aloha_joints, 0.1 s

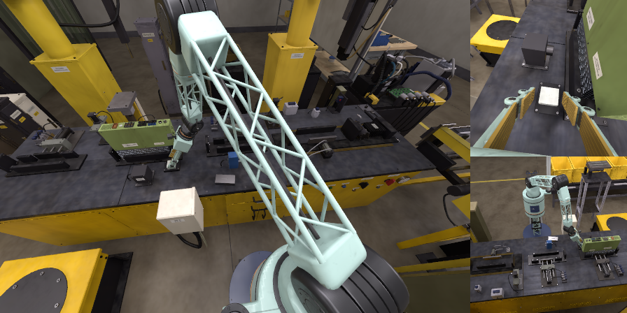R joints -25 59 102 84 30 35, 727 516 79, -1 55 -84, 100 1 0, 76. Torso joints 225. Camera 55 201 898, 62 -8 -78, -12 -99 0
[-0.442, 1.038, 1.782, 1.470, 0.524, 0.619, 0.43, 0.225]

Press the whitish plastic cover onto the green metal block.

[-0.445, 1.052, 1.770, 1.476, 0.522, 0.615, 0.43, 0.225]
